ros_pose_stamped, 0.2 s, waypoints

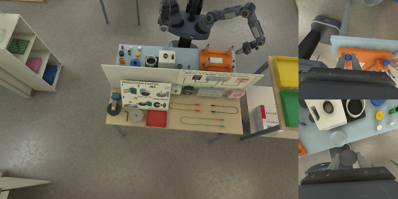R 390 -210 282, 0 0 -100, 0 -100 0, 52. L 279 534 69, 10 -53 -84, 98 19 0, 20. Base. Camera 1554 13 1570, -34 -11 -93, -29 96 -1
right_pose: {position: {x: 0.3904, y: -0.2098, z: 0.2822}, orientation: {x: -1.000, y: 0.002, z: 0.000, w: 0.002}}
right_gripper: {position: 0.0519}
left_pose: {position: {x: 0.2787, y: 0.5345, z: 0.0686}, orientation: {x: 0.609, y: 0.741, z: -0.180, w: 0.217}}
left_gripper: {position: 0.0202}
base: {forward: 0.0000, left: 0.0000, turn_left: 0.000}

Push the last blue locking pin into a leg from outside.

right_pose: {position: {x: 0.3904, y: -0.2098, z: 0.2823}, orientation: {x: -1.000, y: 0.001, z: 0.000, w: 0.003}}
right_gripper: {position: 0.0421}
left_pose: {position: {x: 0.2795, y: 0.5289, z: 0.0691}, orientation: {x: 0.610, y: 0.740, z: -0.181, w: 0.218}}
left_gripper: {position: 0.0002}
